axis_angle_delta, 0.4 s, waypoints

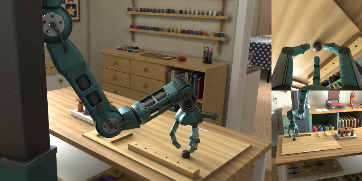R 417 -323 895, 0 0 -100, -97 23 0, 44, tips 0 -30 153, 26 15 152, -26 15 152. Base. Camera -633 -582 1404, 88 39 -27, 42 -91 2

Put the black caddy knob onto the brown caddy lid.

position: -0.1 0.0 -2.8; rotation: -0.92 0.13 0.37 0.2; gripper: 4.3; thumb: 0.0 0.1 0.0; index: -0.1 -0.1 0.0; middle: 0.0 -0.1 0.0
base: 0.0 0.0 0.0
